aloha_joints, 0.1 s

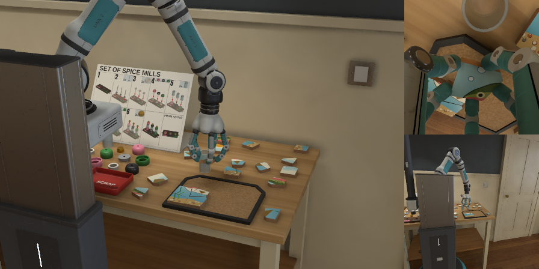R joints 54 29 124 -9 33 65, 278 -340 90, -13 2 -99, -36 -93 2, 48, tips 0 -32 146, 30 -10 146, 20 28 147, -17 25 146, -30 -10 146. Torso joints 783. Base. Camera -1044 -850 781, 85 34 -40, 37 -93 -1
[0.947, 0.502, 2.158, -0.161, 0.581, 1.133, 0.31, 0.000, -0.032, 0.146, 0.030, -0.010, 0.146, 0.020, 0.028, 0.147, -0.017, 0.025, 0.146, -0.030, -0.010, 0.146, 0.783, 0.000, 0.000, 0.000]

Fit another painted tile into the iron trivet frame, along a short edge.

[0.990, 0.523, 2.262, -0.240, 0.479, 1.365, 0.21, 0.000, -0.024, 0.143, 0.019, -0.005, 0.141, 0.013, 0.016, 0.142, -0.010, 0.015, 0.142, -0.021, -0.006, 0.143, 0.783, 0.000, 0.000, 0.000]
